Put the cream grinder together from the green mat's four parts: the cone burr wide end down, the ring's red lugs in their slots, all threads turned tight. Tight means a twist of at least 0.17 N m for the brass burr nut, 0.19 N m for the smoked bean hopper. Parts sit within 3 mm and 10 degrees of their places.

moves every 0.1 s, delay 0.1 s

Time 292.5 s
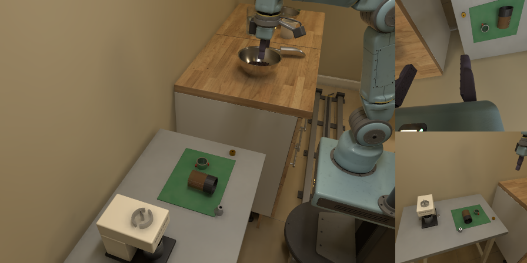C541 R547605451500600501464500407072e627572456

hold
B500503500
B500513500
B500525500
B500537500
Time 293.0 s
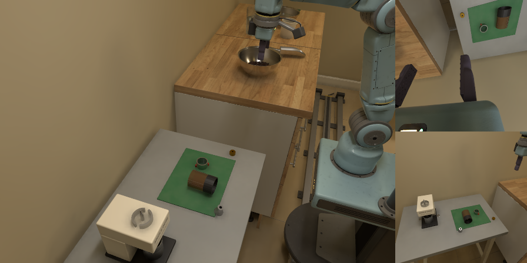C541 R546605447500600500464500407072e625572451

B499547500
B499555500
B500560500
B500561500
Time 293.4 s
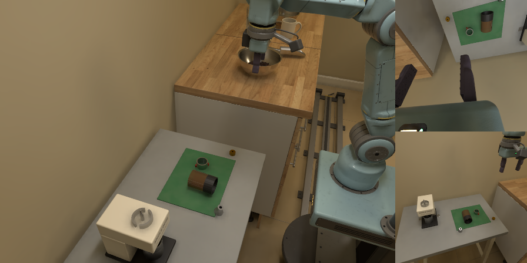C541 R538605425500600500464500407072e617572429

B499562500
B499558500
B500552500
B500544500
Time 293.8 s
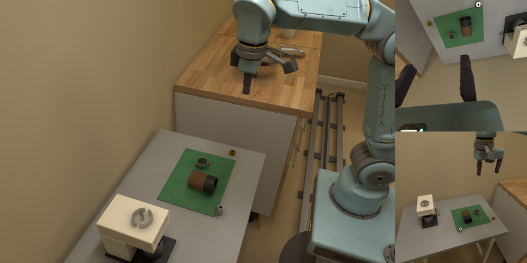C541 R530605403500600501464501407072e610572411

B500534500
B500523500
hold
hold
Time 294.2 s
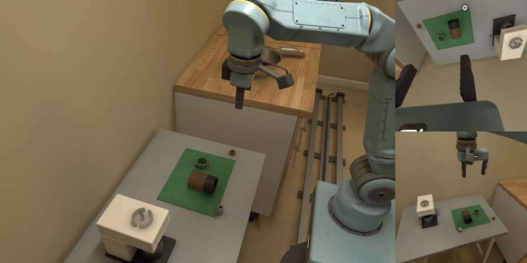C541 R525605391500600501464501407072e605572396

hold
hold
hold
hold
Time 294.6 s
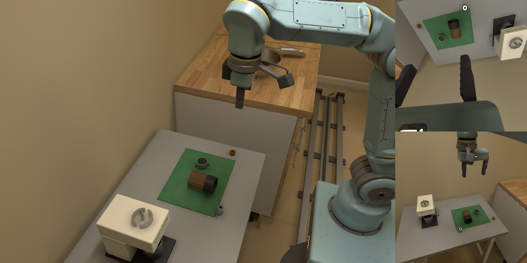C541 R525605392500600501464501407072e605572396

R500499500
R500493500e500493500
R500485500e500484500
R500478500e500479500
R500474500e499479500
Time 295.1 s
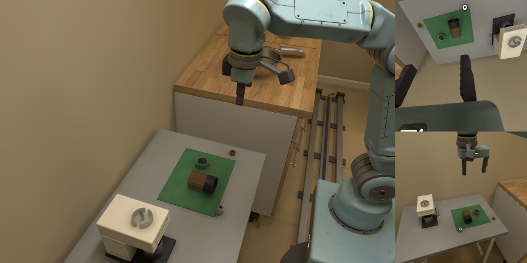C541 R525601391500600501464501407072e605569396

R500474500e498479500
R500478500e499479500
R500480500e500480500
R500481500e500480500
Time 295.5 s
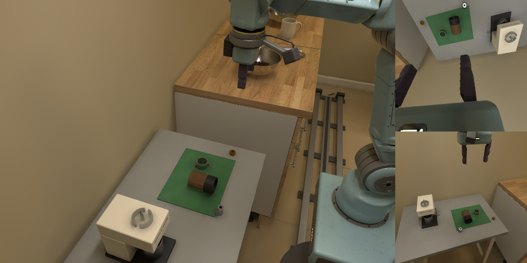C541 R525590391500600501464501407072e604560396

R500486500e502479500
Re502487500
R500499500
hold
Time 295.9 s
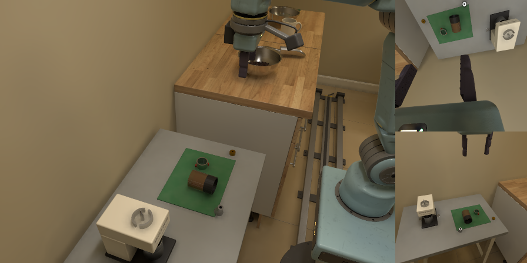C541 R525585391500600500464500407072e605552396

hold
hold
R499514499500500500470
R498529499
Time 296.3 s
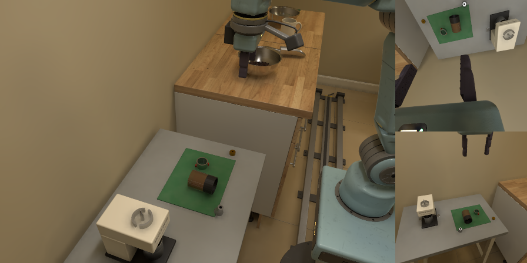C541 R525585391500600501464501407072e605552396

R497540498
R497547498
R497551498
R497551498
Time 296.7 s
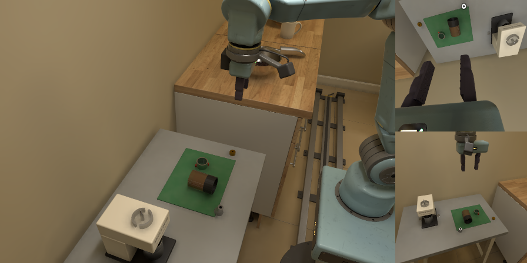C541 R524601391500600500464500407042e606552396

R497551498
R497551498
R497552498
R497552498
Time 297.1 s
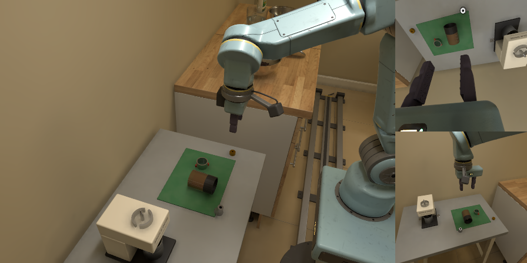C541 R523624390500600500464500407042e602553396

R497551498
R497552499
R496552499
R496551498
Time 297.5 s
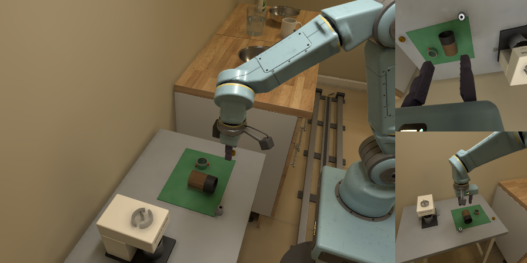C541 R522647389500600500465500406042e592556397

R497552498
R497551498
R497551498
R497549498
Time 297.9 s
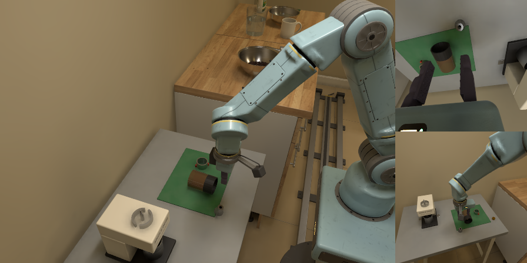C541 R520673388500600500465500406042e575565397

R498545499
R498538499
R499531500
R500523500
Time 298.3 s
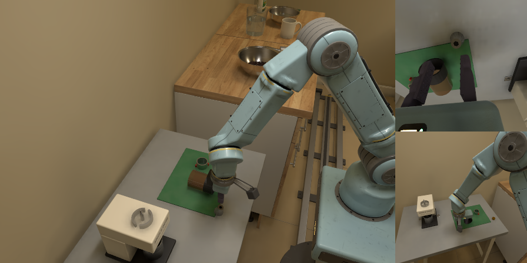C541 R519690387500600500465500406042e566572396

R501513500
hold
R500500500
hold
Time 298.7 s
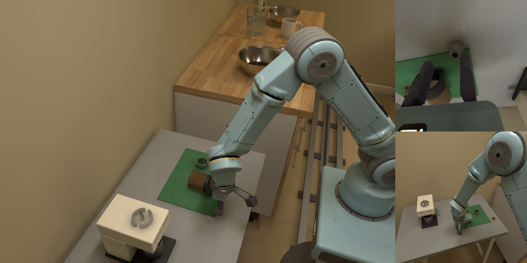C541 R519696387500600500465500406042e562575395

hold
hold
R499504500502500505500
R499509499504500510500
R499511499504500512500
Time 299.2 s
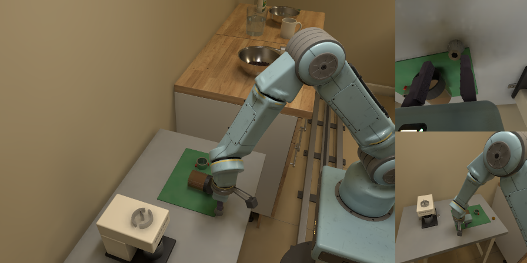C541 R519698387493600503465500406042e562575391

R498510500504501511500
R499509502503501507500
R499508502501500503500
R500506502
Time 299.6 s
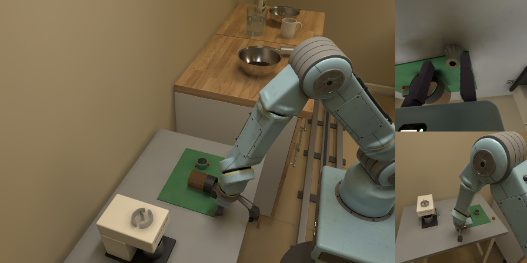C541 R518702387482598507464500407042e561577384

R500502501
hold
R500500500500500500460
R500500500500500500460
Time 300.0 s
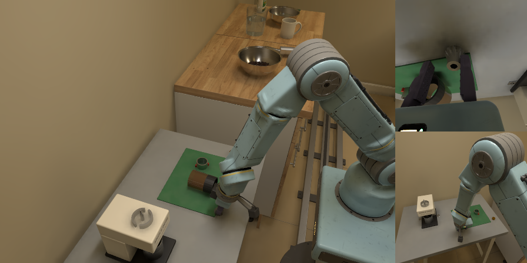C541 R518703388482598506464499407042e560577384

R500500500500500500460
R500500500500500500464
hold
hold
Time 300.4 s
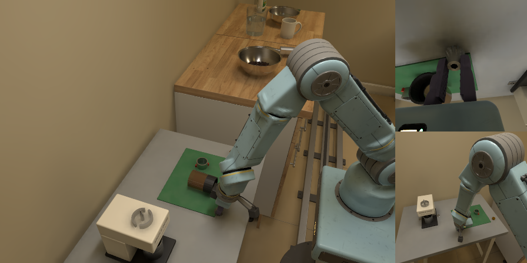C541 R518703388482598506464499407018e560577384

hold
hold
R500487500
R498472499500500499500
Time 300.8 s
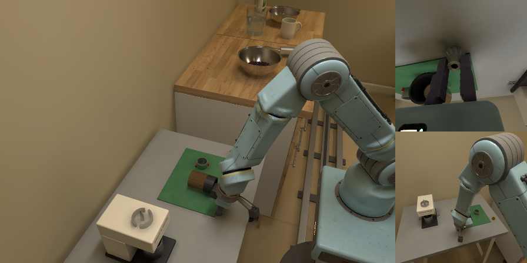C541 R518702388482598507464500407018e560577384

R491462494499500498500
R481460488499501497500
R474461484499501497500
R470462480498500497500
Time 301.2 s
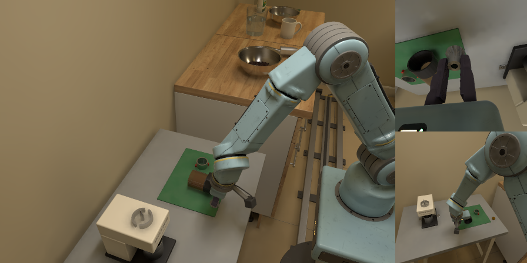C541 R513686384485599506463500407018e568570387

R469465480498500496500
R467465480498501496500
R468466479499501497500
R468465480499500497500
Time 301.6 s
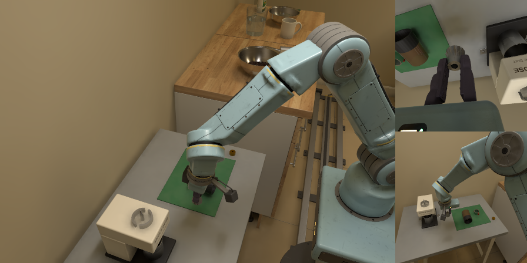C541 R497668375491600504462500407018e567571386

R467466479498500497500
R466468479498501497500
R465472478499501497500
R465475477499501497500
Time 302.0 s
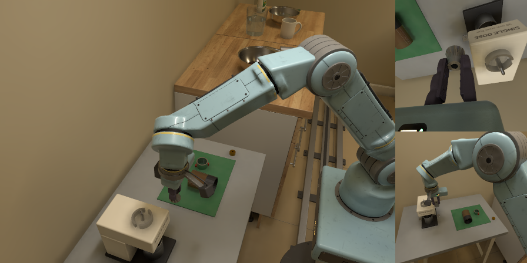C541 R482654365496600502462500408018e560578383

R466482479498500497500
R470489482499500498500
R478499487499501499500
R486507491499501499500
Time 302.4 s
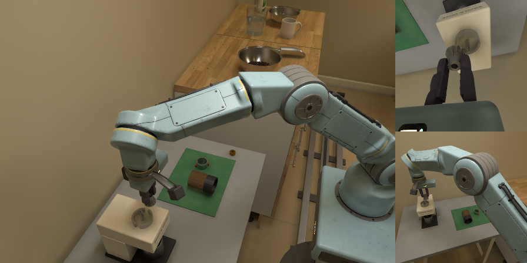C541 R470649357499600500461500408018e549591377

R493506496
hold
hold
hold
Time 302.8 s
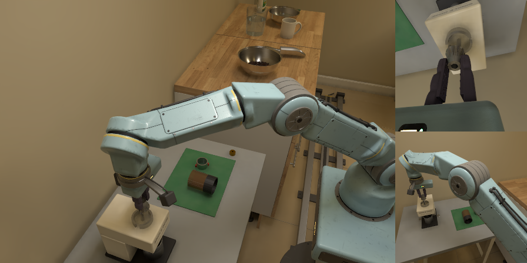C541 R468650356500600500460500408018e547594376

R500501500
hold
R498502500
R494506500500501500500
R493511500
